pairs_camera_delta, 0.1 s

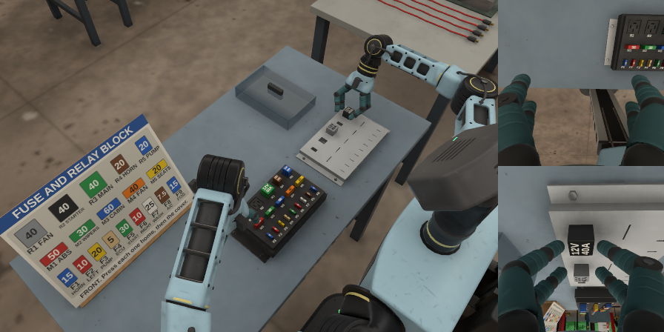R 319 -179 1307, -29 79 54, 74 54 -39, 36, tips 19 -26 131, 19 26 131, -19 26 131, -19 -26 131. L -42 145 843, 2 58 82, 66 -62 43, 112, tips 19 66 131, 19 -66 131, -19 -66 131, -19 66 131. Base. Camera 1026, -2 -58 -82

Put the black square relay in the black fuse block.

R: position x=+1 y=+1 z=+0 grip=-7 thumb thumb_x=+0 thumb_y=+6 thumb_z=+0 index index_x=+0 index_y=-6 index_z=+0 middle middle_x=+0 middle_y=-6 middle_z=+0 ring ring_x=+0 ring_y=+6 ring_z=+0 | L: position x=+0 y=+0 z=+0 | base forward=+0 left=+0 turn_left=+0.0
